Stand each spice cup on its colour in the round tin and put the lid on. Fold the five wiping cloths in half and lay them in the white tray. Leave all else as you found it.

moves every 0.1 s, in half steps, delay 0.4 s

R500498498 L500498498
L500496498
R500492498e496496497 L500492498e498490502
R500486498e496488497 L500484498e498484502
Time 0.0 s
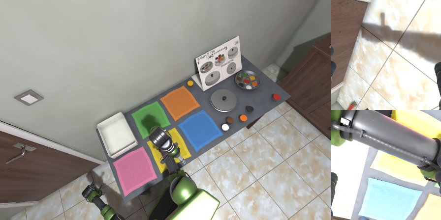C563 R485740297500600500419500559126t500425646i512574647m488574647e458764334 L302896254461588528571548449126t500575645i512426647m488426647e381825198

R503476496e498480498 L502476498e498474502
R503468496e498472498 L502470500e498466502
R503460496e498464498 L502462500e498458502
R500454498e496458497 L500454500e498452502
R500446498e496452497 L500444498e498450502
R500440498e496444499 L500438498e500448500
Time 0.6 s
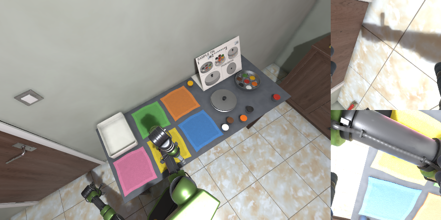C563 R485737297500600500419500559126t500425646i512574647m488574647e458761334 L302894254461588528571548449126t500575645i512426647m488426647e381822198

R500438498e496442499 L500438498e500448500
R500444498e496448499 L500444498e498448502
R500448498e496452497 L502448498e498448502
R500450498e496454497 L502450498e498446502
R503446496e496450497 L502446498e498444502
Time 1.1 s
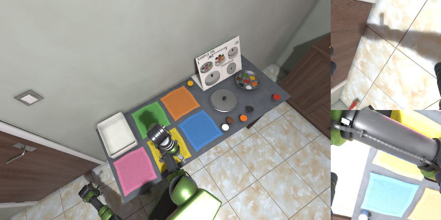C563 R485728297500600500419500559126t500425646i512574647m488574647e458752334 L302884254461588528571548449126t500575645i512426647m488426647e381814198

R503446496e496450497 L500444498e498444502
R503448496e496452497 L500446498e498444502
R500448498e496452497 L500446498e498444502
R500446498e496450497 L500446500e498444502
R500446498e496450497 L500446500e498446502
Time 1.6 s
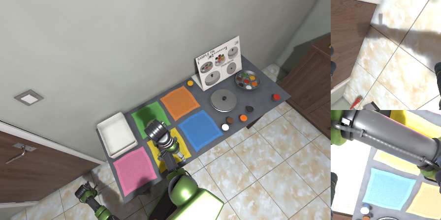C563 R485715297500600500419500559126t500425646i512574647m488574647e458738334 L302871254461588528571548449126t500575645i512426647m488426647e381801197

R501448496e496452497 L500448498e498448502
R503450496e496454497 L502450498e498448502
R503450496e496454497 L502450498e498446502
R502450498e496454497 L500450498e498444502
R500450498e496454497 L500448498e496444501
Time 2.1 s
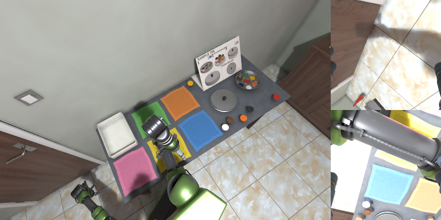C563 R485705297500600500419500559126t500425646i512574647m488574647e458729334 L302861254461588528571548449126t500575645i512426647m488426647e381792197

R500446498e496452497 L500444498e498444502
R501446496e496450497 L500444498e498444502
R501446496e496450497 L502446498e498444502
R501446496e496450497 L502446498e498444502
R500446498e496452497 L502446498e498444502
